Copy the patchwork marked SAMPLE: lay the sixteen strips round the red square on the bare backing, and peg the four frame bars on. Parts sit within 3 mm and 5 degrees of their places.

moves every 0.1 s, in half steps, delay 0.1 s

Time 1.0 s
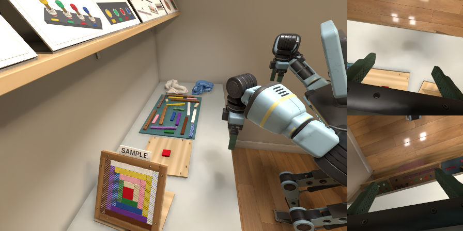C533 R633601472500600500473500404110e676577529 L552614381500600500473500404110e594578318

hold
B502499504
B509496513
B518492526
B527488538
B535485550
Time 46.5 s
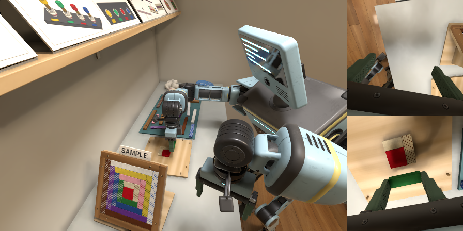C533 R495654411500600500518500598059e516613484 L527614315500600500415500552110e599574293

R498536500
R498532502
R498526500498500500500
R500522500
R498512500
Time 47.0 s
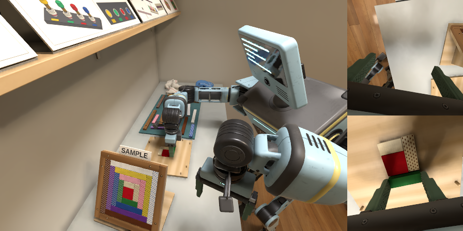C533 R494663411500600499518500598059e516618485 L527614315500600500415500552110e599574293

R496506500
hold
R498502500
hold
R498502500
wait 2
R498502502500500500510
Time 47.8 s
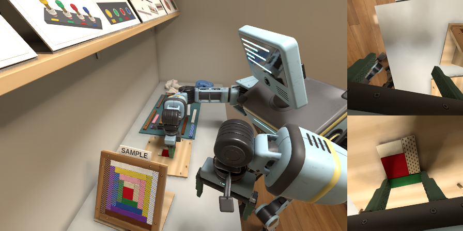C533 R494664411500600499518501598059e516619485 L527614315500600500415500552110e599574293

R498502502500500500507
hold
hold
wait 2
R500480500
R500458502500498500500
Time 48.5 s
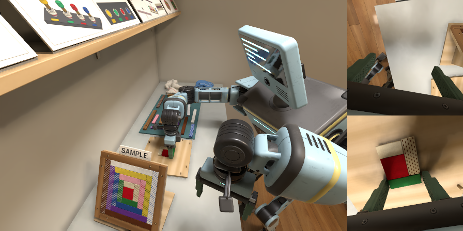C533 R494665411500600499518501598066e516619485 L527614315500600500415500552110e599574293

R503438514500492500500
R506432534500484500524
R507448566500474500500e515472555
R507472592500462500500
R511490611500456500500
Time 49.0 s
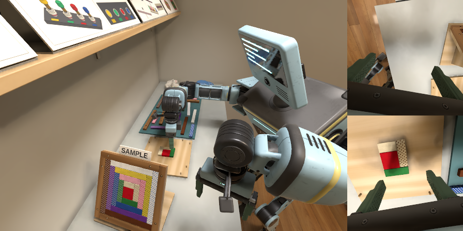C533 R495651419500600499506501600087e518612492 L527614315500600500415500552110e599574293

R512498617502456500500
R512500617502456500500
R512500617500456500500
R514502619500456498500
R514500617502456498500
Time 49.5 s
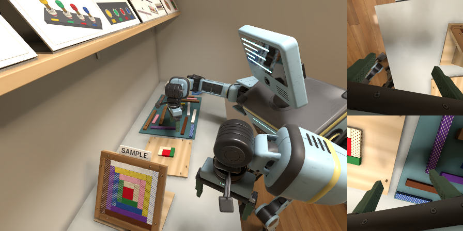C533 R497649450500600499465500594090e531613518 L527614315500600500415500552110e599574293

R512500617502454500500
R512500617500454500500
R512500617500456500500
R512502617500456500500
R512506617502454500500
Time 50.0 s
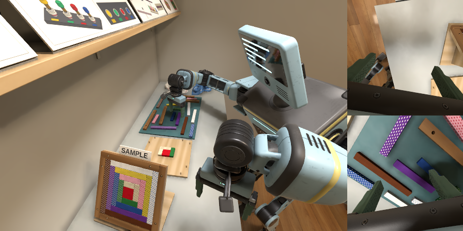C533 R501649485500600500427500569090e557612540 L527614315500600500415500552110e599574293

R512508617502454500500
R513510611500456498500e567498531
R511512601500458498500
R506510574500468500500
R504506548502478500500
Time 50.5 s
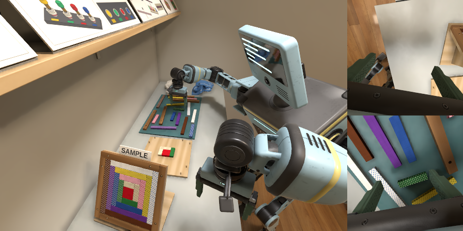C533 R504651512500600500407500537090e572611547 L527613315500600500415500552110e599574293

R501502522
R502500506500496500500
hold
R500500500
R498504500
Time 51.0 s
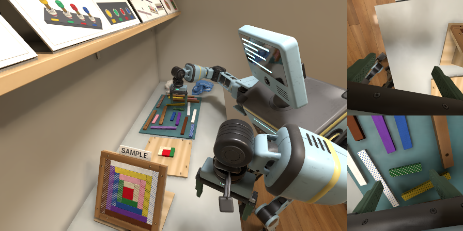C533 R505652519500600500404500527090e575611548 L527614315500600500415500552110e599574293

R498516500
R500530498
R500540498
R500540498
R500534500
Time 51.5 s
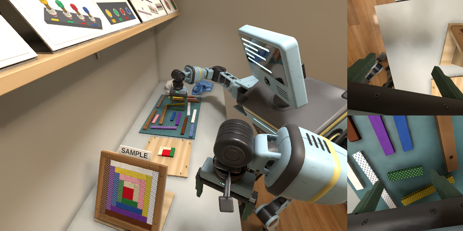C533 R505659519501600500404501528090e576611548 L527614315500600500415500552110e599574293

R500528500
R500520500
R498512500
R500508500
R500506500
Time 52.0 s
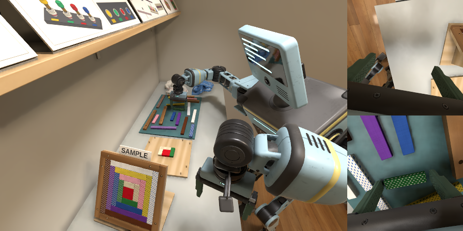C533 R504665519500600500404500528090e576611548 L527614315500600500415500552110e599574293

hold
hold
hold
R500500500500500500485
hold
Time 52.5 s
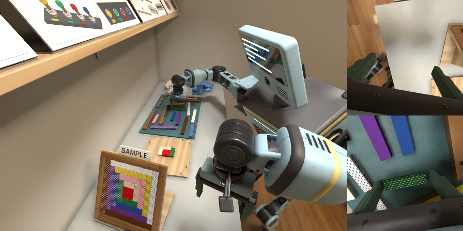C533 R504666519500600500404500528081e576611548 L527614315500600500415500552110e599574293

hold
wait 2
R500500500500500502494
hold
hold
R500480500
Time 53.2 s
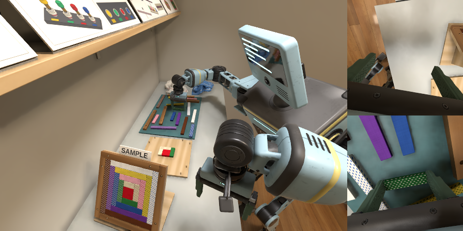C533 R505666519500600500404500528079e576611548 L527614315500600500415500552110e599574293

R500456498
R498436490
R497430476
R491446447500498498500
R486470419
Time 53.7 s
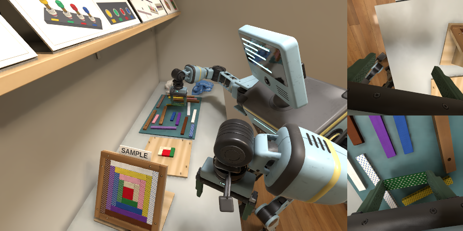C533 R504653516499600500404499528079e574610548 L527613315500600500415500552110e599574293

R481488399502496500500
R480498387
R480500383500498500500
R480500383498498500500e416504452
R480500385e419498444
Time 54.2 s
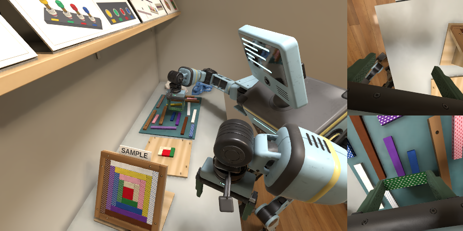C533 R499649489500600501403500525079e555612539 L527614315500600500415500552110e599574293

R478500385500496500500
R478500383500496500500
R480500383
R480500383498498500500
R480500385498496500500
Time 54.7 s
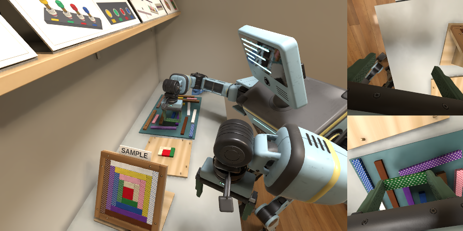C533 R494649457500600501403500523079e533613521 L527614315500600500415500552110e599574293

R480500383
R480500383500498502500e451492401
R478502383500498502500e459490400
R480504383500496502500
R481508389
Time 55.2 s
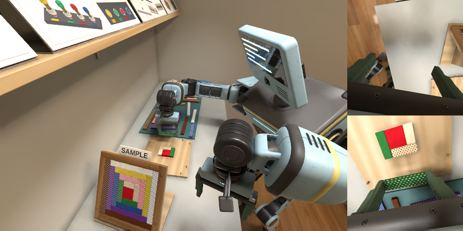C533 R488649425500600500402500521079e519612494 L527613315500600500415500552110e599574293

R483508399498498500500
R486506425498498500500
R490502453
R495500480
hold
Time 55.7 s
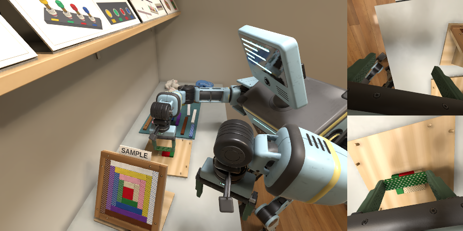C533 R484651402500600500402500519079e514612472 L527614315500600500415500552110e599574293

hold
hold
hold
R500514500
R500526500
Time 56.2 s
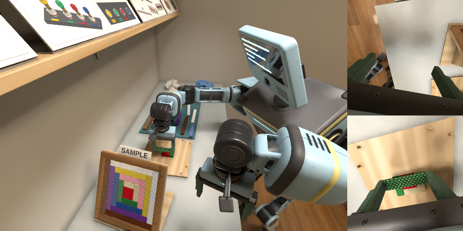C533 R484652401500600500402500518079e514612471 L527614315500600500415500552110e599574293

R500534500
R498536500
R498538500
R500534502
R500528500500498502500
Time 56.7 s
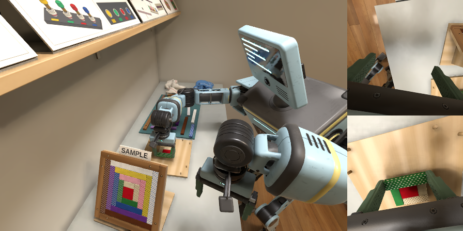C533 R484661402500600500402500518079e514616472 L527614315500600500415500552110e599574293

R500520500
R500512502500500500500
R500506502
R502504502
R502502504
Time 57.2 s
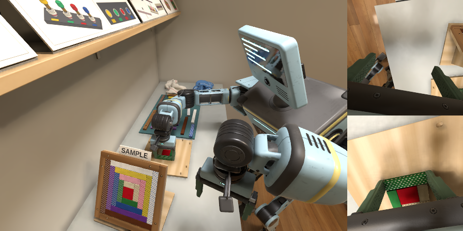C533 R484665402499600500402499518079e514618473 L527614315500600500415500552110e599574293

hold
hold
hold
R500502500500500500510
R500502500500500500507
hold
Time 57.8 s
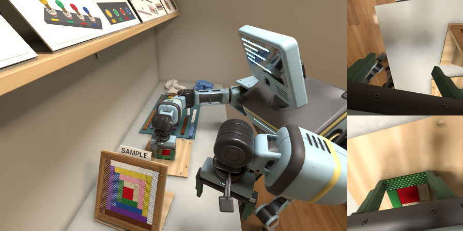C533 R484665402500600500402500518086e515618473 L527614315500600500415500552110e599574293

hold
hold
hold
R500480500
R500456502
R505436516
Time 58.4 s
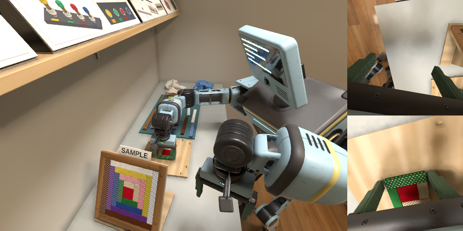C533 R484662402500600500402500518086e514618473 L527614315500600500415500552110e599574293

R512432537500500500506
R521448569
R529472598e519472599
R534488616e532476620
R538496624e542492620
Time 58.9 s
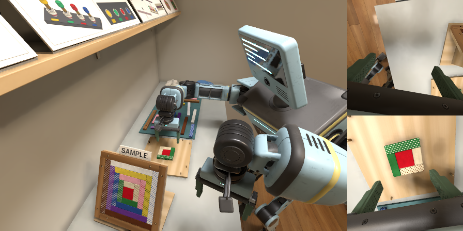C533 R489649419499600500402499518092e517611487 L527614315500600500415500552110e599575293

R540502626e552506619
R540504626e561506611
R540502626e573504610
R540500626502502500500
R540502624
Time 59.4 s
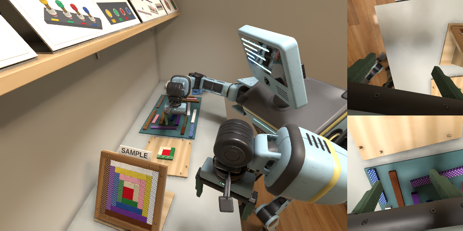C533 R500649453499600499402499518092e532610519 L527613315500600500415500552110e599574293

R540502624
R538502624500500498500
R538500626
R540500624
R540500624
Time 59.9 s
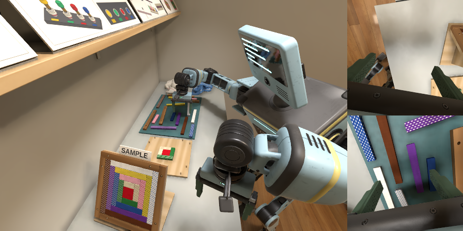C533 R510649487499600500402499519092e559612541 L527614315500600500415500552110e599574293

R538500622
R538500624
R538502624e595504517
R538502622500502498500e592492511
R540504622e586478504
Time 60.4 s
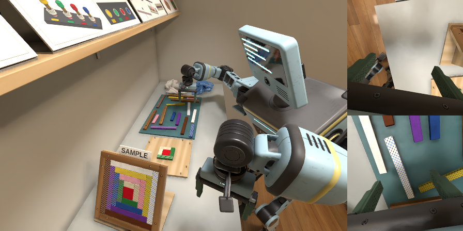C533 R521649521499600500402500519092e588611550 L527614315500600500415500552110e599574293

R538506622
R536510618
R533514608
R524510579
R516506549
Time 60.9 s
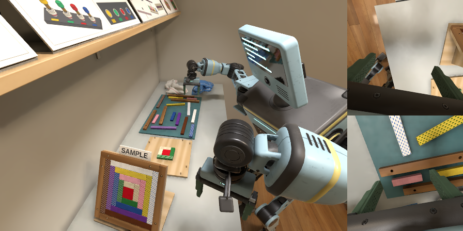C533 R530652552500600499402500520092e606608550 L527614315500600500415500552110e599574293

R507504522
hold
hold
hold
R498514500e502510500
R498530502e502512500
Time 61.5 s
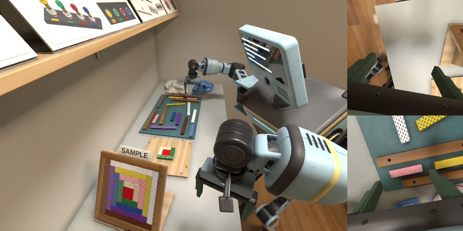C533 R532653557500600500402500520092e608608550 L527614315500600500415500552110e599574293

R498540502e502510500
R498540500
R498534500
R498528500
R500520500
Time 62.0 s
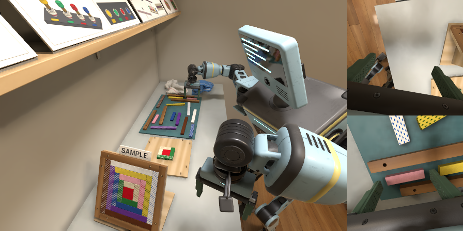C533 R531662557500600500402500520092e608609550 L527613315500600500415500552110e599574293

R500512500
R500508500
hold
R500502500
hold
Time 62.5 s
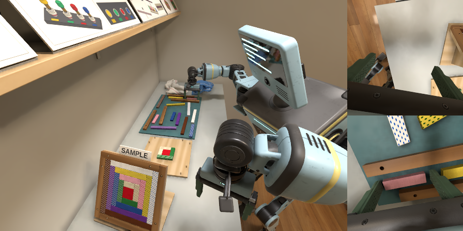C533 R531665557500600500402500520092e608609550 L527614315500600500415500552110e599574293

hold
R500500500500500500483
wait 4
R500500500500500500494
hold
hold
R500480500
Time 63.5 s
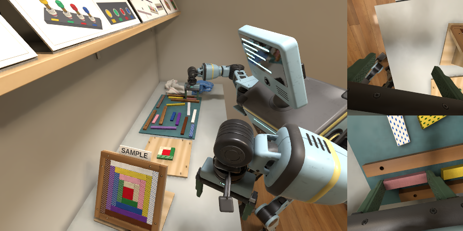C533 R531665557500600500402500520079e608609550 L527614315500600500415500552110e599574293

R500456498e500498500
R498436490500504500500e498494500
R491430476500510500500e488492501
R479448447500520500500e474494503
R466472418500530500500e460494502
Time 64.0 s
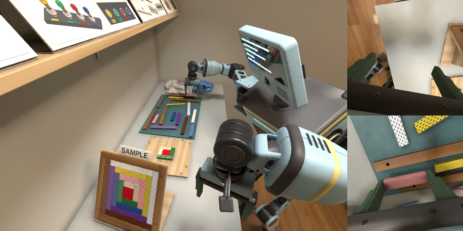C533 R530653554500600500403500523079e607608550 L527613315500600500415500552110e599574293

R457490398500534498500e448500503
R451496387500536500500e430500501
R450498383500538500500e424502498
R452502383500540500500e416508494
R452500383500540500500e407512487
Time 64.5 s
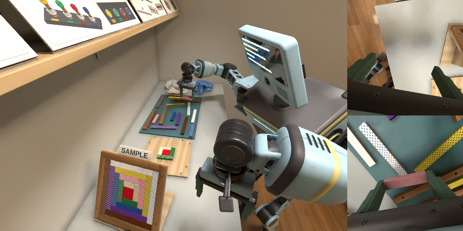C533 R519649527500600501415500552079e591608551 L527614315500600500415500552110e599574293

R450500383500538502500
R450500381500538502500
R452500381498538500500
R452500383498538500500
R450500383500540500500
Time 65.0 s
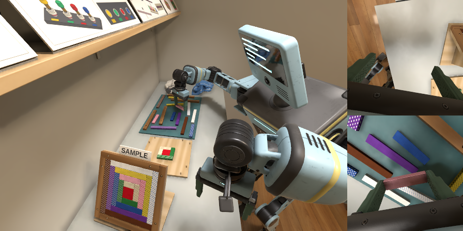C533 R506649495500600501439500579079e563611544 L527614315500600500415500552110e599574293

R450500383500540502500
R452500381500538502500
R452500381500538500500e408506411
R452500383500538500500
R450498383500538502500e429496404
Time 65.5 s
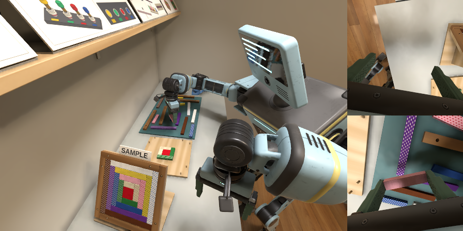C533 R491649460501600501474499597079e531615518 L527614315500600500415500552110e599574293

R452500381498538502500e439484403
R452502381498538502500e445484395
R452504383500538502500
R453508388500532500500
R457508398500524502500
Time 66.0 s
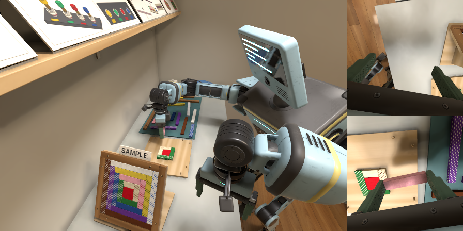C533 R478650428501600501509499600079e517613488 L527613315500600500415500552110e599574293

R468506424498514502500
R478502453498506502500
R489502481
hold
hold
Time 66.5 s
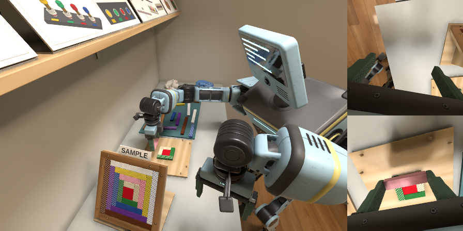C533 R472651413500600500519500598079e515612476 L527614315500600500415500552110e599574293

hold
R500512500
R500524500
R498534500
R498536500
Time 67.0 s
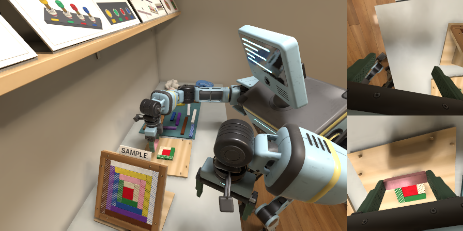C533 R472654413500600500518500598079e515613476 L527614315500600500415500552110e599574293

R500536500
R500532500
R500528500
R500522500
R500512500
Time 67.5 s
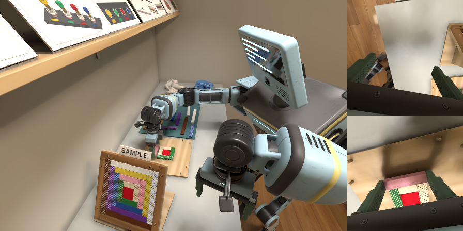C533 R472663413500600500518500598079e515618477 L527614315500600500415500552110e599574293

R502506500
R504502500
R504502498
hold
hold
